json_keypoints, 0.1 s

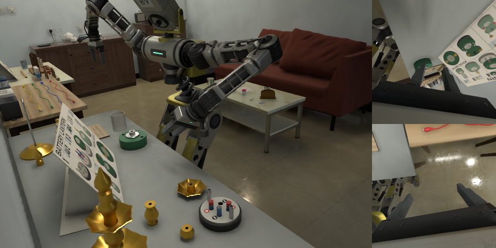R 160 -554 275, 0 0 -100, 0 -100 0, 110. L 320 323 145, 36 -66 -66, 86 -3 50, 42. Base. Camera 904 1127 614, -58 -70 -41, -75 66 -6
{"right": {"points": [159.9, -553.4, 395.3, 160.1, -488.5, 275.2, 160.2, -618.5, 275.4]}, "left": {"points": [276.4, 402.1, 223.3, 346.4, 321.7, 160.1, 292.9, 323.4, 129.0]}, "base": [0.0, 0.0, 0.000]}

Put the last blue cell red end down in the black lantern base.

{"right": {"points": [160.1, -553.4, 395.4, 160.3, -488.5, 275.3, 160.3, -618.5, 275.4]}, "left": {"points": [286.2, 345.0, 224.0, 343.2, 252.0, 165.2, 297.4, 268.6, 127.1]}}
